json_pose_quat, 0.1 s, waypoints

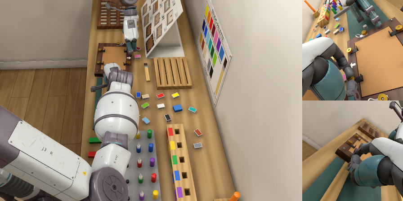R 464 167 12, 2 23 -97, 15 96 24, 0, tips 44 96 117, 40 136 150, 7 50 80. L 603 346 24, 0 -3 -100, 12 99 -3, 0, tips 25 -43 133, 27 -72 135, 9 -54 82. Base. Camera 285 -734 988, 25 60 -76, 94 -34 4
{"right": {"position": [0.464, 0.167, 0.012], "rotation": [0.002, 0.077, 0.990, 0.119], "gripper": 0.000, "thumb": [0.044, 0.096, 0.117], "index": [0.040, 0.136, 0.150], "middle": [0.007, 0.050, 0.080]}, "left": {"position": [0.603, 0.346, 0.024], "rotation": [0.002, 0.058, 0.998, -0.013], "gripper": 0.000, "thumb": [0.025, -0.043, 0.133], "index": [0.027, -0.072, 0.135], "middle": [0.009, -0.054, 0.082]}, "base": [0.000, 0.000, 0.000]}

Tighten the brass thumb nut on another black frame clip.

{"right": {"position": [0.463, 0.162, -0.009], "rotation": [0.005, 0.073, 0.995, 0.072], "thumb": [0.045, 0.096, 0.118], "index": [0.037, 0.111, 0.156]}, "left": {"position": [0.603, 0.344, 0.021], "rotation": [-0.003, 0.312, 0.950, -0.008], "gripper": 0.001, "thumb": [0.026, -0.056, 0.126], "index": [0.030, -0.058, 0.128], "middle": [0.009, -0.056, 0.079]}}
